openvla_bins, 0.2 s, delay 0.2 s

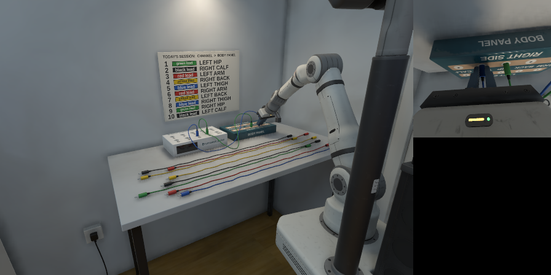R 326 -89 1322, -25 53 81, -90 18 -40, 13. Base. Camera 427, -4 -95 -32

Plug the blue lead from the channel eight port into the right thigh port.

128 128 128 128 128 128 53 128 128 128
